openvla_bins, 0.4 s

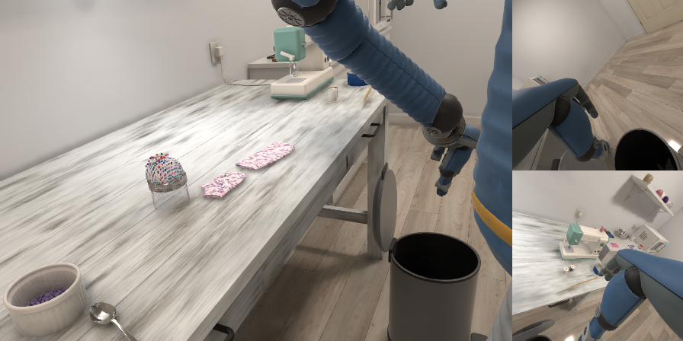R 423 -450 1084, 10 91 39, -30 -35 89, 154, tips 26 -17 196, 37 167 198, 7 168 200, -22 168 194. L 521 19 1101, 9 75 66, -63 56 -54, 43, tips 26 -27 198, 26 -123 200, 11 -70 120, -18 -64 106. Camera 1113, -10 -91 -40

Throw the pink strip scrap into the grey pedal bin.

128 128 128 128 128 128 255 128 128 128 128 128 128 128 128 128 128 128 128 127 117 122 128 128 128 72 128 128 128 128 128 128 128 128 128 128 128 128
